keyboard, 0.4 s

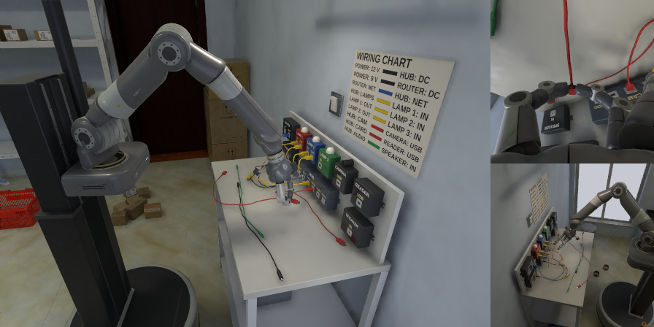R 165 585 856, 33 94 -5, 35 -7 93, 9, tips 0 -17 159, 30 126 156, 0 15 160, -30 124 158. Camera 671, 0 45 89, 100 1 0

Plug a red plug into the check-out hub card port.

> d18 f10 w34 q15 l5 x9
